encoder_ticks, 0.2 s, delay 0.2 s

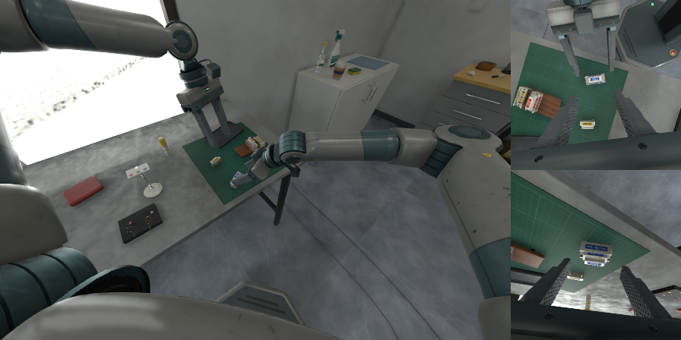R joints 85 17 -98 113 -117 47 -151, 525 161 74, 16 62 -76, -97 25 0, 87. L joints 127 48 -125 110 124 -69 124, 543 233 217, -7 -25 -97, -97 25 0, 62. Torso joints 628. Camera 132 19 569, 64 15 -75, 23 -97 0
3011,2246,933,3336,714,2577,334,87,3493,2589,629,3294,3457,1268,3455,62,628

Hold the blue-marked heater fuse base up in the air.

2976,2232,919,3307,681,2562,328,87,3493,2589,628,3294,3457,1268,3455,62,628
